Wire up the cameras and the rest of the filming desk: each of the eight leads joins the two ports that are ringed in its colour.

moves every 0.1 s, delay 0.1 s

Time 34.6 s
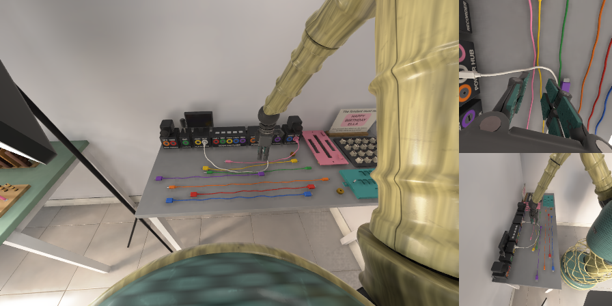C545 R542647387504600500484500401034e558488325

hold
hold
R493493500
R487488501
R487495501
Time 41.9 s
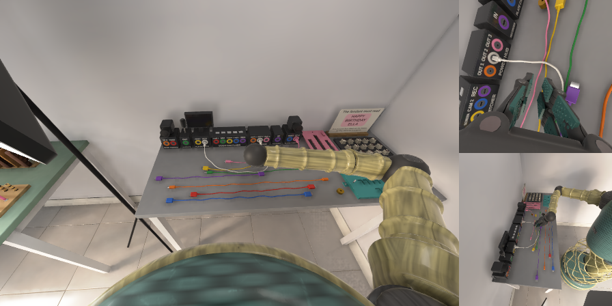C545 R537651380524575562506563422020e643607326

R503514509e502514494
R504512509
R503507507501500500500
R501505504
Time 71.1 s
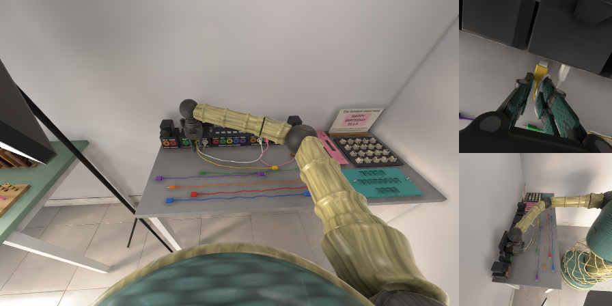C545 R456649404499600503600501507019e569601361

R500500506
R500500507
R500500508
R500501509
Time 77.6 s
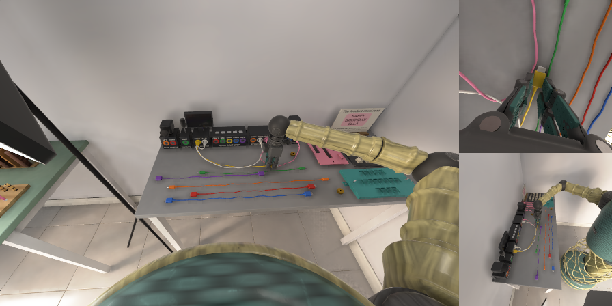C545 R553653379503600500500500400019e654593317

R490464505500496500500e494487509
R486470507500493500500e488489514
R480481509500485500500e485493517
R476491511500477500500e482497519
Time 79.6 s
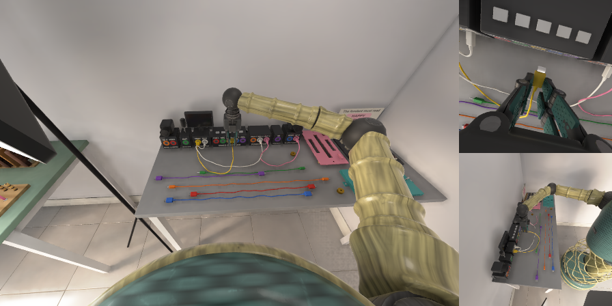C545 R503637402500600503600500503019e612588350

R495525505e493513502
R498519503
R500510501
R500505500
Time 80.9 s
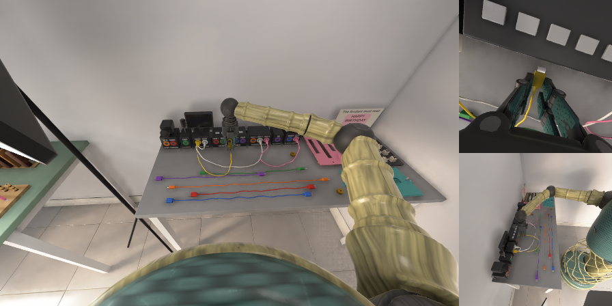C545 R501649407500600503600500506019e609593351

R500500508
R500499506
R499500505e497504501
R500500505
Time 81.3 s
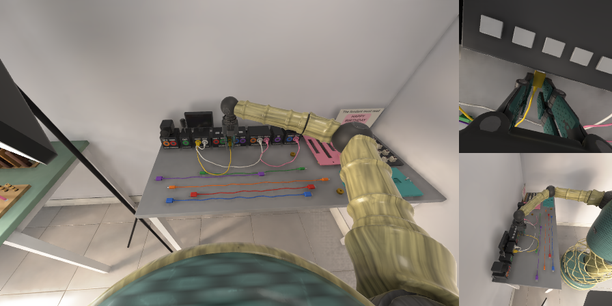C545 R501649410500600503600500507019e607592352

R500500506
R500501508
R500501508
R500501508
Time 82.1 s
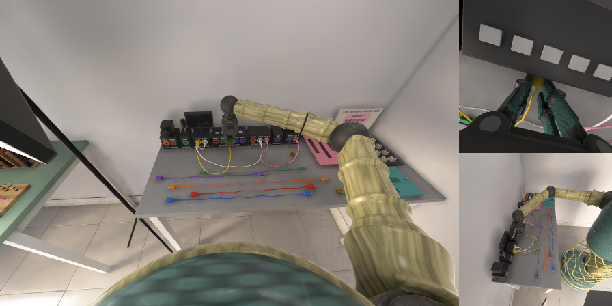C545 R500648413500600502600500507019e606593353

hold
R500500500
hold
hold
R500500500500500500510
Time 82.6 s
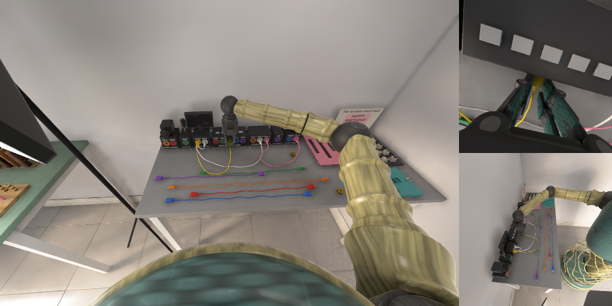C545 R500649412500600503600500506019e607592352

R500500500500500500508
hold
R500500499
R500493498
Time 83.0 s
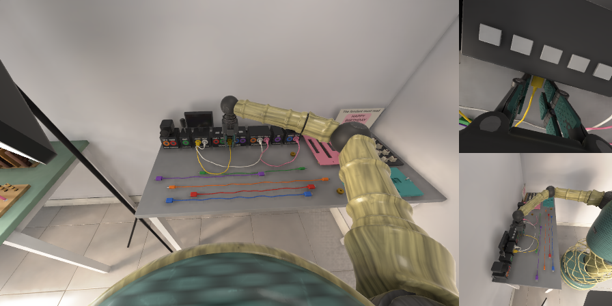C545 R500649412500600503600500506027e607592352

R500481495e503495499
R499471491500499500507e504491499
R497467486500498500500e503485500
R493472483500492500500e500487501
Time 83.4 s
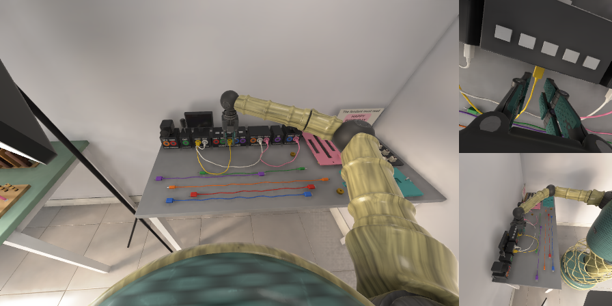C545 R500640409500600504600500507031e608590352

R489483482500482500500e499492501
R485494480499476500500e496495502
R483499478499473500500e493499503
R482500477500472500500e493500503
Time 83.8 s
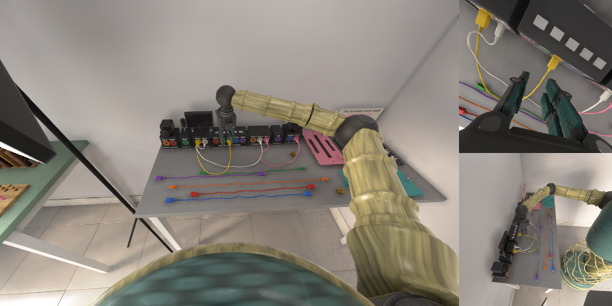C545 R495633401499600503594500535034e607586352

R482500477500472500500e492503503
R482500478499473500500e493500503
R482500477499473500500e493499503
R482501477500472500500e492503503
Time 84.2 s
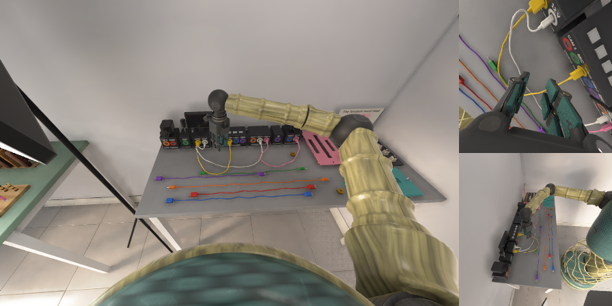C545 R488633391498600502571500571034e604585354

R482500477500472500500e489500504
R482502477499473500500e489502504
R483502478499473500500e489502504
R485503480500474500500e491504503
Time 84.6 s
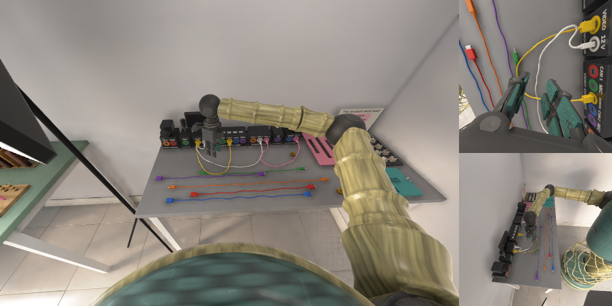C545 R480634380497600501535500594034e600586355

R487506482500476501500
R487513484500483501500
R487521484500492500500e489510503
R488523485e491514502
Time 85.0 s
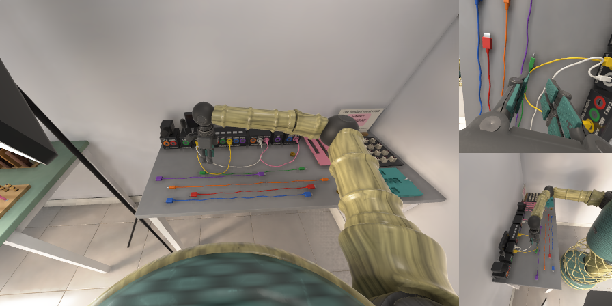C545 R474639373496600501505500600034e596588356

R492520490e493512501
R496514494e496508500
R498509497
R499503499
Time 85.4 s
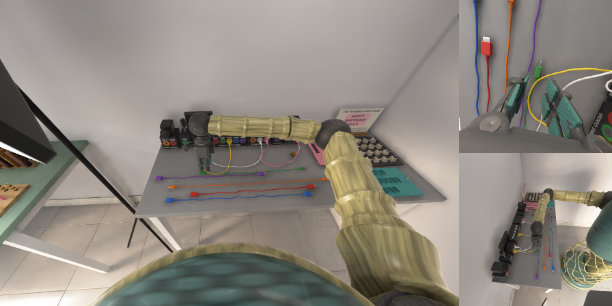C545 R471646369497600500505500600034e593593357

hold
hold
hold
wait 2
R491502501500500500486
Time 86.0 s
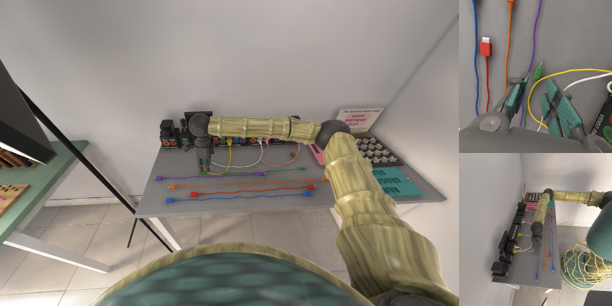C545 R471647369496600500505500600034e593593357

R482504502
R476507502e478506505
R477510502500499500500e479510504
R485515501
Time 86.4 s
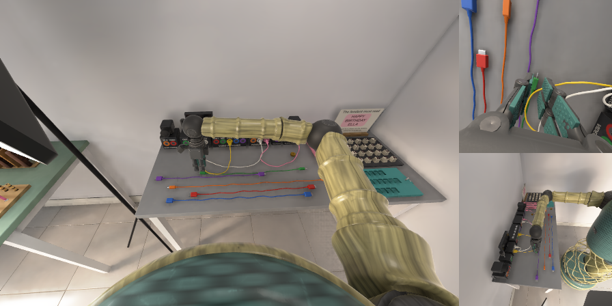C545 R463650369497600500505500600020e587595358

R493519500
R499518500
R501514499e501511498
R507508499
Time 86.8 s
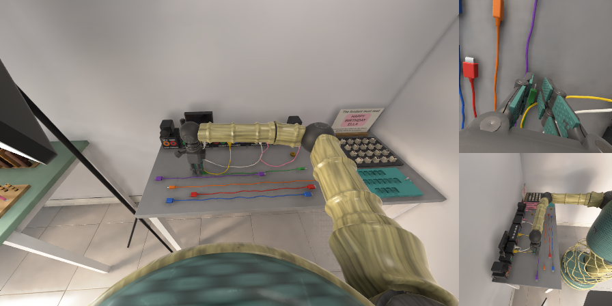C545 R460657370497600500504500600020e582598359

R513503499
R517499499
R517499499
R514500499e515503496
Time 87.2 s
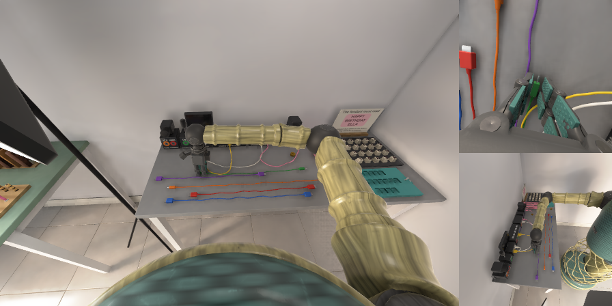C545 R466658369496600500504500600020e587599358

R511500499
R507500500
R504499500
hold
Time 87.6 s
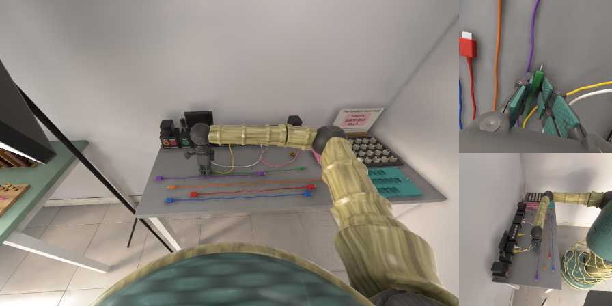C545 R470658369496600500504500600020e592599356

hold
R500500500500500500480
hold
hold
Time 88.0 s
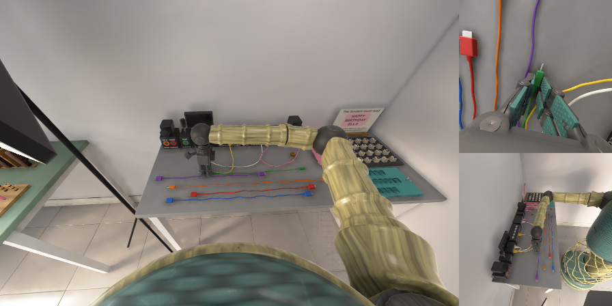C545 R471658369496600500504500600011e593599356

hold
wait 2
R498487501
R497473503e496485503
R496462504e496483503
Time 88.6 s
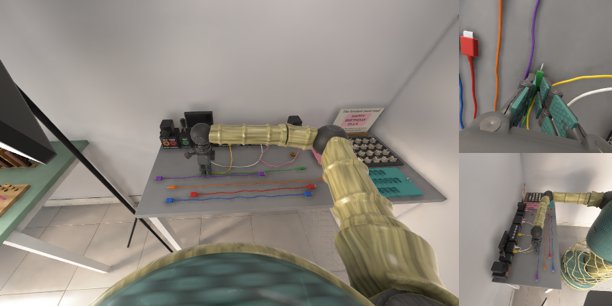C545 R470656369496600500504500600011e593598356

R495459504500501500500e493479504
R491465507500506500500e489481505
R487475510500512500500e485487505
R484488512499519499500e481494505
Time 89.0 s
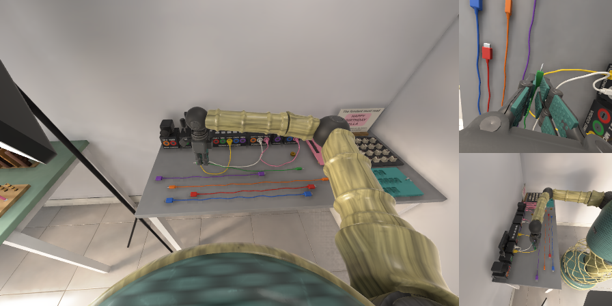C545 R468639372496600501508500600011e590589358

R482498513500525500500e482500504
R481504514501528500500e481502504
R480505515501528500500e480502504
R479505514501528500500e477503504
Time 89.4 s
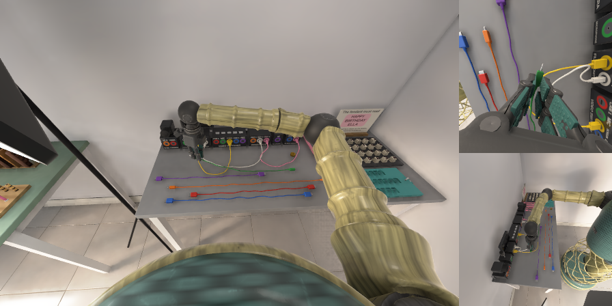C545 R460638377497600501542500591011e581589360

R479505514501528500500e479504503
R480505514501528500500e477502503
R480505515501528501500e479503502
R480504515501528501500e478503502
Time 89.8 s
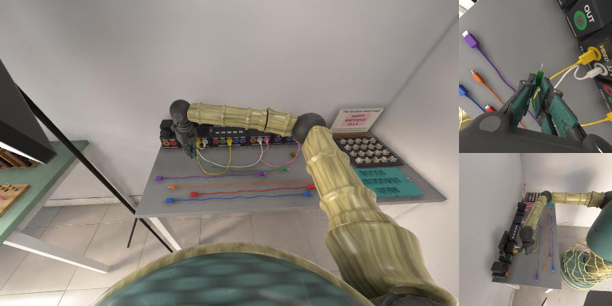C545 R451640384498600502576500565011e571590362

R480505514500528500500e476502502
R482506515500527500500e479503501
R484507516501526500500e481505500
R487509518501520500500
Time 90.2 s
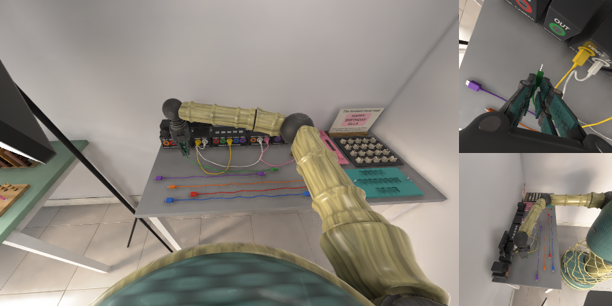C545 R443642390499600503596500528011e561590362

R489511519501512500500
R493511518501506500500
R497510515e494506499
R499506510
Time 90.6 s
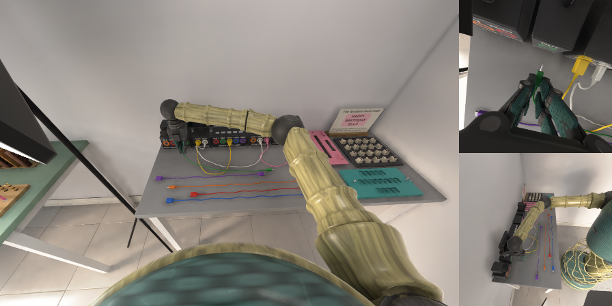C545 R438647398500600503600500506011e554592362

R499503505
hold
hold
hold
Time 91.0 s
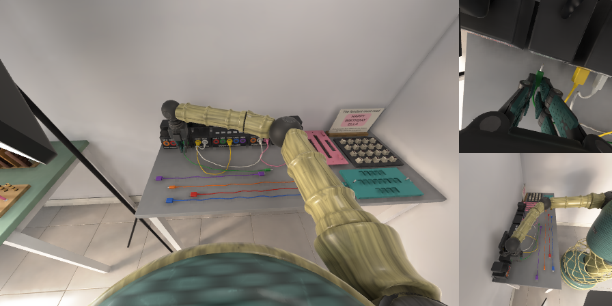C545 R437649401500600504600500506011e553594362

hold
hold
R500500502
R500500505
R499500507
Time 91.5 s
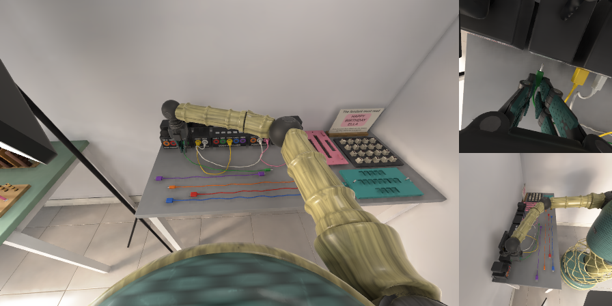C545 R437649402500600504600500506011e552593362

R499500507
R500499506
R500499505
R500500505
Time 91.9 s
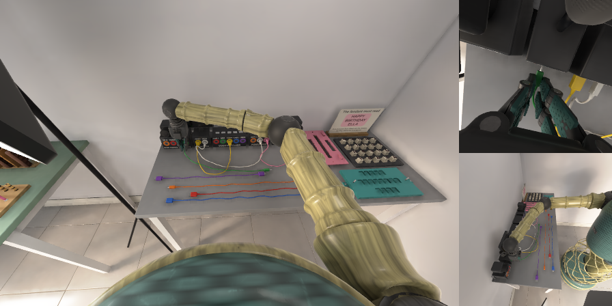C545 R437648405500600504600500506011e551593362

R500501506
R500501506e497503500
R500501507
R500501507
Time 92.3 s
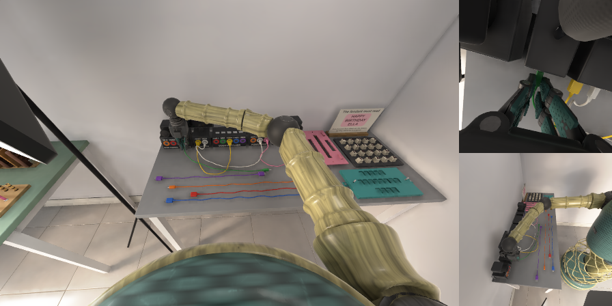C545 R437648407500600504600500506011e550593362

R500502508
R500502509
R500502509
hold
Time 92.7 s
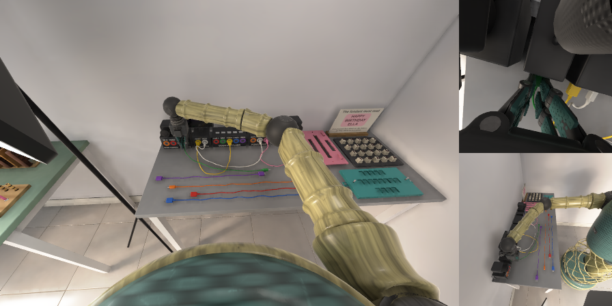C545 R437648408500600503600500506011e549593363

hold
R500502504
R500502502
R500502501501500501500
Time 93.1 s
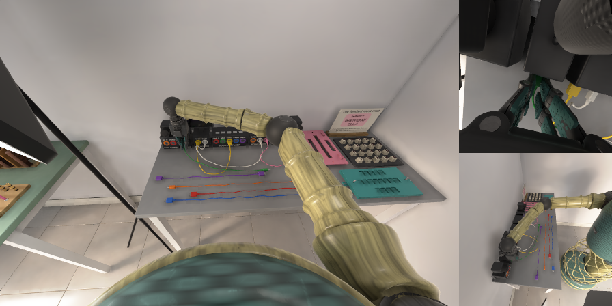C545 R437648408500600503600500506011e549592362

hold
hold
R500502500500500500510
R500500499500500500508
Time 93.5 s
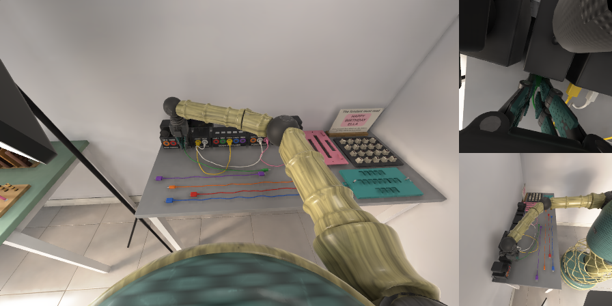C545 R437648408499600503600500506011e550592362

R500490497e502499500
R501477494501500500515e503493501
R504468490e509486501
R511466487500503500500e513483502
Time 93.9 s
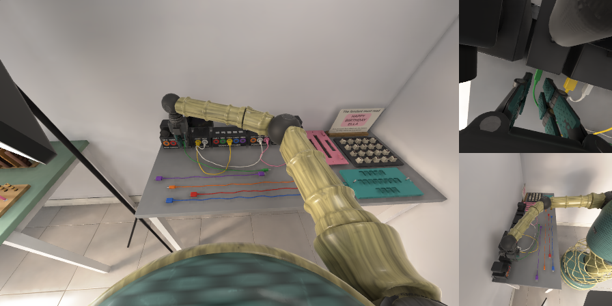C545 R437642406499600504600500506032e551591362

R526476485499512500500e528488501
R543489484499521500500e544498499
R554498484499525500500e555504496
R558500483499526500500e558506493
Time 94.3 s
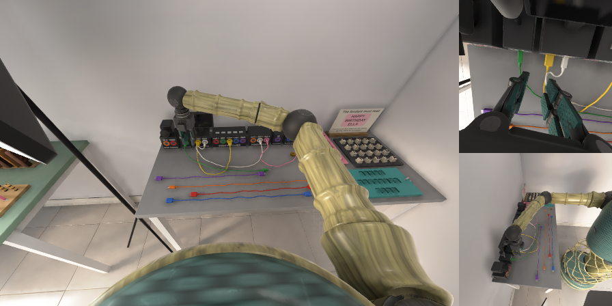C545 R451633400500600504599501485034e563587363

R559501483499527499500e558506490
R559501483499527499500e555504488
R559502483499527499500e556502485
R559502482499527499500e556503482
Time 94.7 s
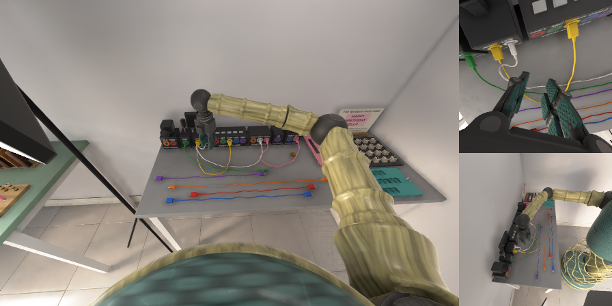C545 R477633392501600504585501447034e589588359

R559501482499527500500e555503479
R559501483499527500500e554505476
R559501483499527499500e552503474
R559501483499527499500e552501471
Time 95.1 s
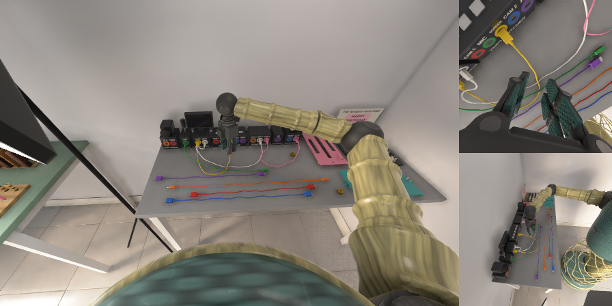C545 R502634385502600503557501418034e613590349

R559501483499527499500e551502468
R558502483499527499500e549500466
R550506485499524500500e541501468
R541512487499520500500e532504472
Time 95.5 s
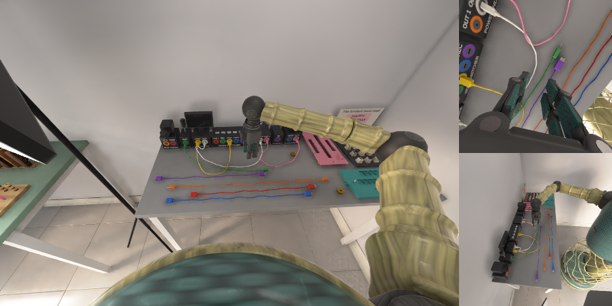C545 R528634378504600502521501402034e635590336

R531520491499512499500e525507477
R522524493e517508483
R514522496e511510488
R508518497
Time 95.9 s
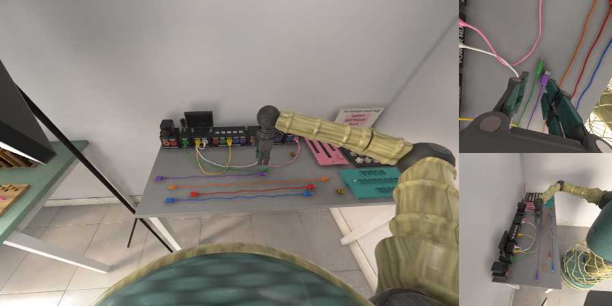C545 R540643375504600501506500400034e647593325

R504511498
R502505499
hold
hold
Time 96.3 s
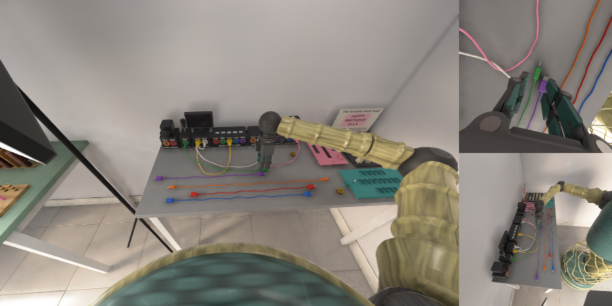C545 R542647374504600501506500400034e649595323

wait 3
R508502501500500500486
R518504501
R525506501500501501500
R525510502e515503482
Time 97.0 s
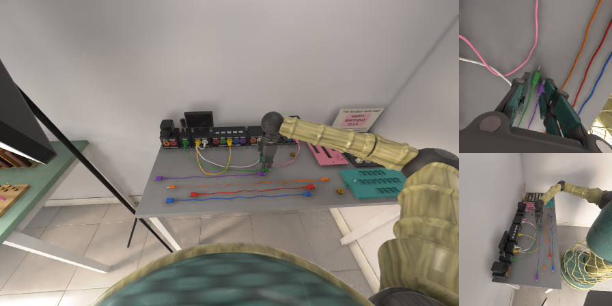C545 R546648374504600500507500400020e651595320

R516515501e510508487
R507519500
R502518500
R499514500
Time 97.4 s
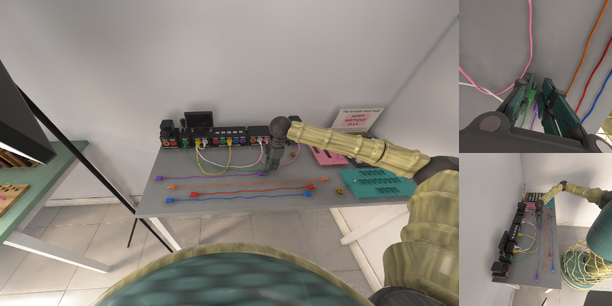C545 R553654375503600500506500400020e656597315

R493508500
R486502500
R482500499e488506512
R481499499
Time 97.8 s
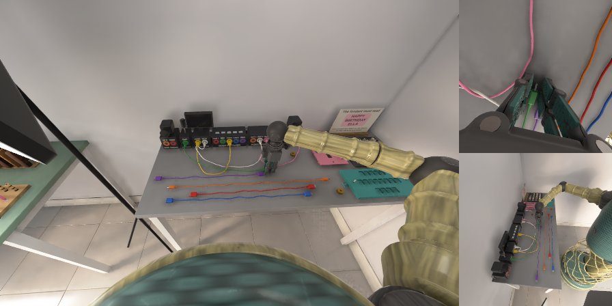C545 R550659375503600500506500400020e654598316

R484500499
R487500499
R491500499
R495499500
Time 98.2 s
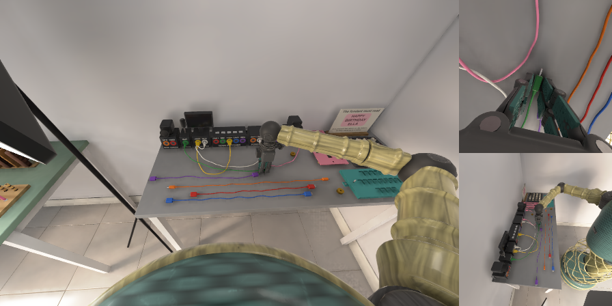C545 R543659375503600500506500400020e650599321

hold
hold
R499500499500500500480
hold
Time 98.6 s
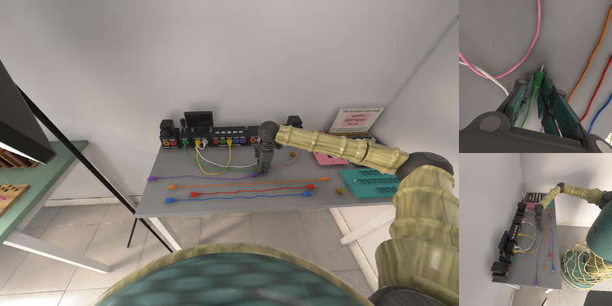C545 R542658375503600500506500400020e649599322

hold
R500499500
hold
hold
hold
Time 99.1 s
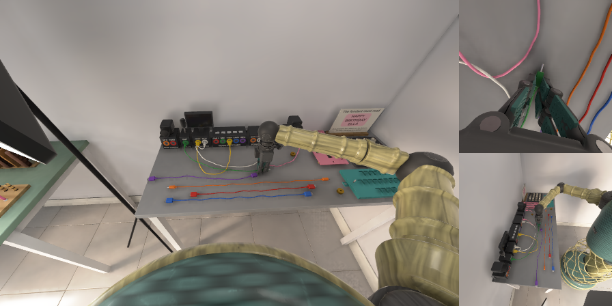C545 R542658374503600500506500400011e649599322

R498487501
R496473502e498491504
R494462503e495488507
R493459503499499500500e495485508
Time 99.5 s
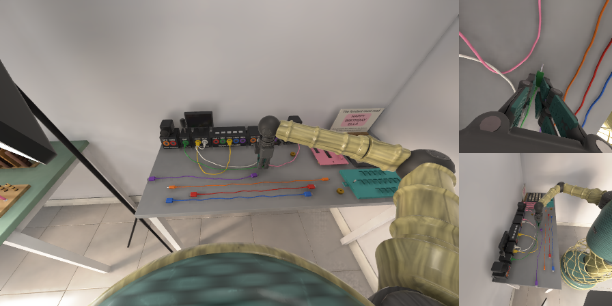C545 R541651375503600501506500400011e649597323

R489463506499495500500e490485512
R484473509500489500500e486488515
R477485512500481500500e480494519
R472493514500475500500e476499521
